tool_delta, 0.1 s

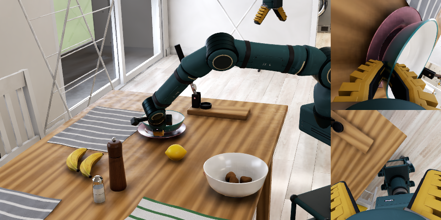R 427 366 1895, 0 100 0, 91 0 41, 87. L -50 716 1621, 7 72 69, 7 -69 72, 4. Camera 770, -1 37 93, 100 4 0

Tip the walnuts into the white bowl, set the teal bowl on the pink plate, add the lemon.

R500500500 L499498504514500500496
